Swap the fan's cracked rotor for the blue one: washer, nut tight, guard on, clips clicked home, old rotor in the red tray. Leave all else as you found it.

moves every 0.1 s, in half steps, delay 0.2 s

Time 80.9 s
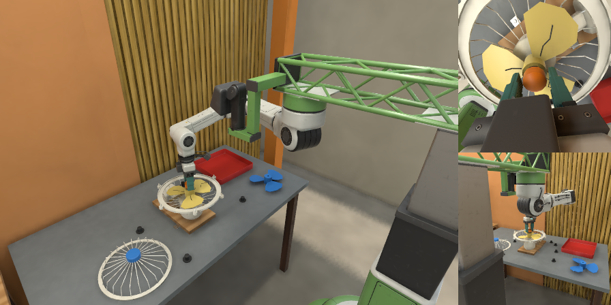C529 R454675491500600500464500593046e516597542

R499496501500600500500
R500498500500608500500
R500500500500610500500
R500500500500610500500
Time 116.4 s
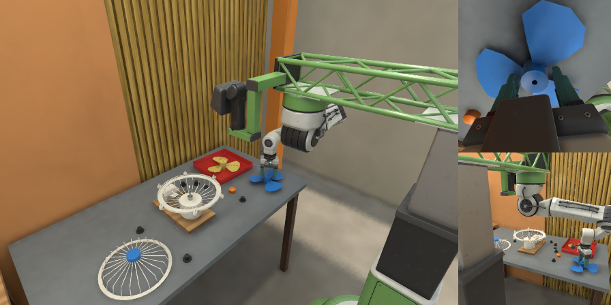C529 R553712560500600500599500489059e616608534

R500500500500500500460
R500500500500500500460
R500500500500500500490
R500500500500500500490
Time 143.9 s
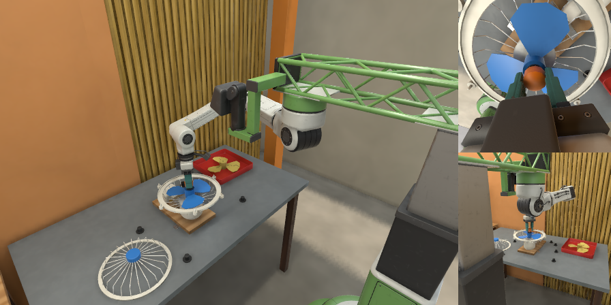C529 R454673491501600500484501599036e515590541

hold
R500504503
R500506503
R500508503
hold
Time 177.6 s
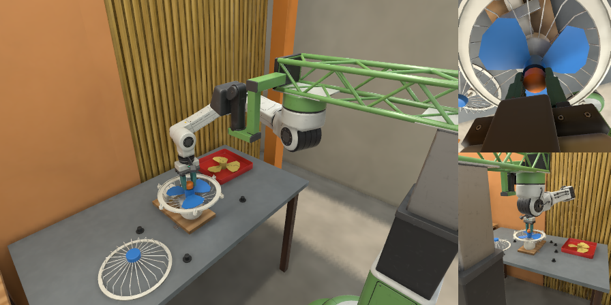C529 R454675491500600500591500541036e515590541

R500498500500608500500
R500498500500608500500
R499498501500608500500
R499498501500608500500
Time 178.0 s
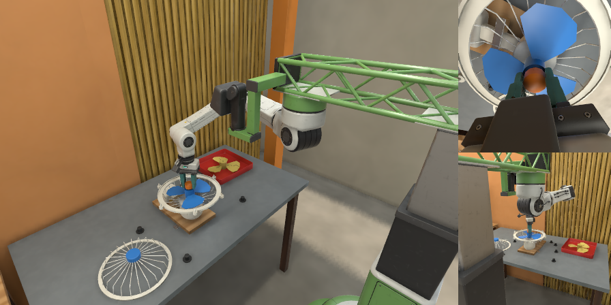C529 R454675491500600500593500464036e515589540

R499498501500608500500
R499498501500608500500
R499498501500608500500
R499498501500608500500
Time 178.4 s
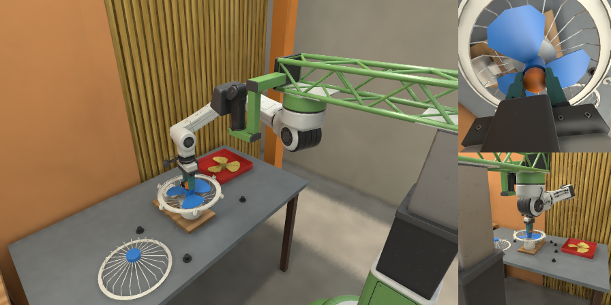C529 R454675491500600500540500408036e514588540

R497498503500606500500
R497500503500606500500
R497500503500608500500
R497500503500608500500
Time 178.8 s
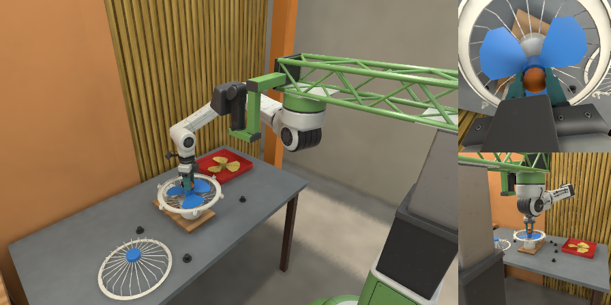C529 R454675491500600500464500407036e514587540

R499500504500606500500
R499498504500590500500
R499498504500570500500
R499498504500552500500
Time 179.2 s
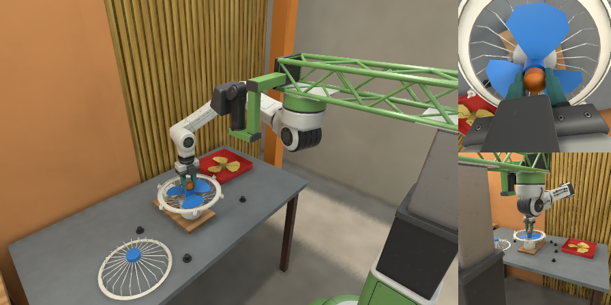C529 R454675490500600500409500458036e513585539

R499498504500540500500
R499498504500524500500
hold
hold
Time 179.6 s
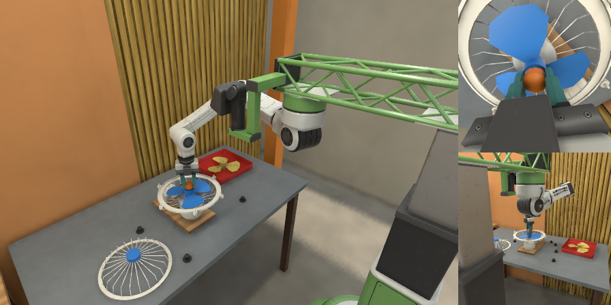C529 R454675491500600500401500489036e513585539

R500498503500506500516
hold
hold
hold
hold
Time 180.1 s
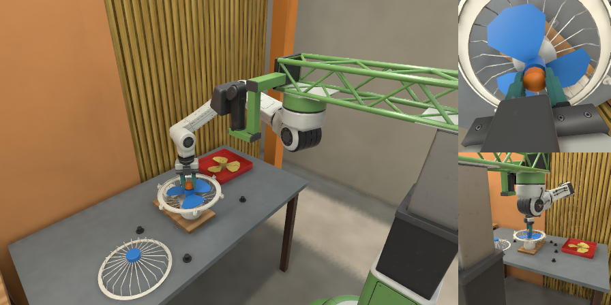C529 R454675491500600500400500491037e513585539

R500500500
hold
hold
hold
hold
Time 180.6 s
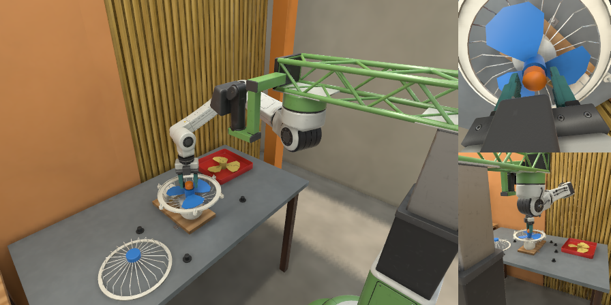C529 R454675491500600500400500493052e513585539

hold
R503500500
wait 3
R500468500500500500516
R497436497
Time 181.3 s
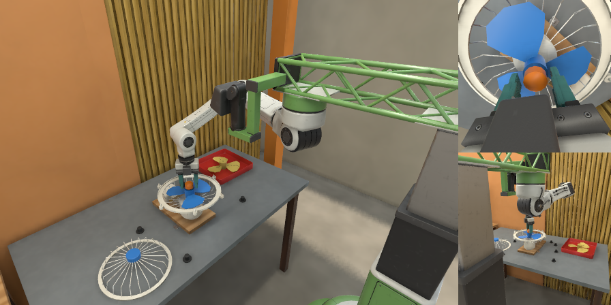C529 R454676491500600500400500493052e513585539

R489418480500502500500
R475424460500504500500
R459454436500506500500
R449492421500506500500
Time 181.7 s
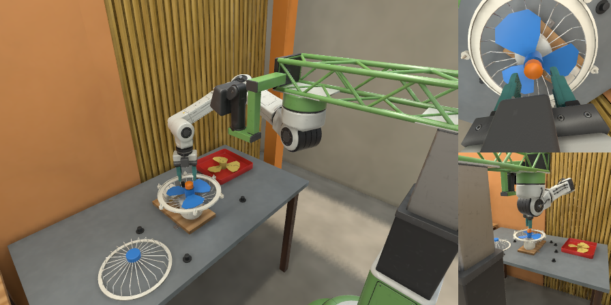C529 R452661487500600500400500494056e513576537

R445520414500506500500
R445532414
R446540415500504500500
R446542415500506500500
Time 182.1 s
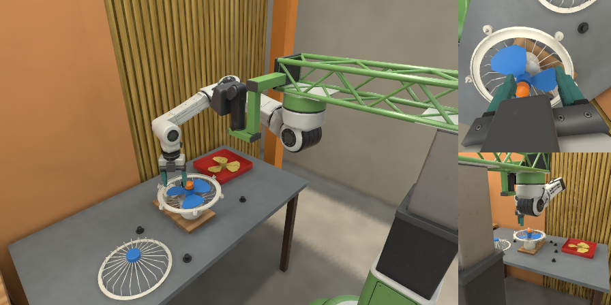C529 R440663470500600500400500498068e496579525

R448542417499506501500
R446542418500506503500
R446544418501506501500
R448544417500504500500
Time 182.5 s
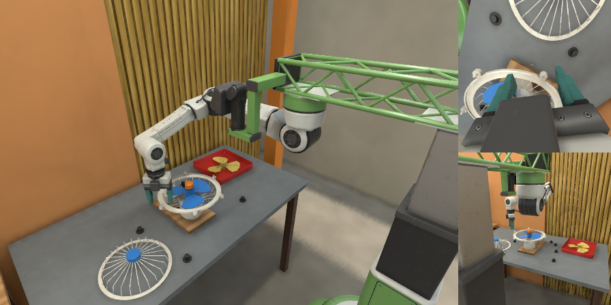C529 R429672452500600500400500503068e482587509

R446544418499504501500
R448546419500506503500
R450554422501506501500
R453560428500506500500
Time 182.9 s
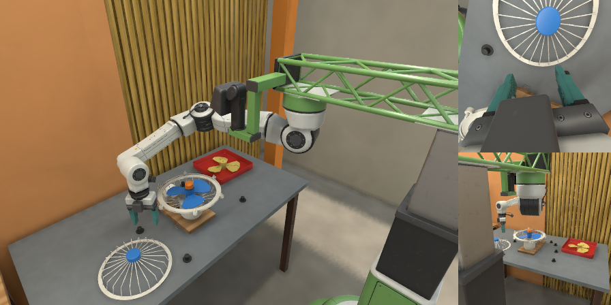C529 R418682434500600500400500507068e472597490

R463564446499504501500
R476560465500504503500
R487538484
hold
